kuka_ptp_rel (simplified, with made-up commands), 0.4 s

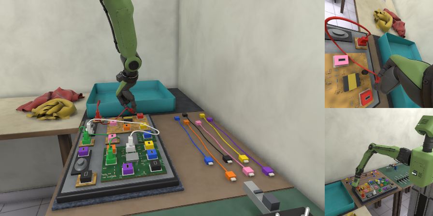R joints -64 93 77 14 56, 285 -606 63, -8 -35 -94, 83 49 -25, 6, tips 15 32 124, 15 61 125, 7 44 63, -10 42 56. Torso joints 772. Base. Camera -572 -435 359, 89 -32 -32, -34 -94 -1

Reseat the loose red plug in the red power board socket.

PTP_REL {A1 0.28, A2 -0.38, A3 -8.49, A4 17.47, A5 5.13}
GRIP(0.0)
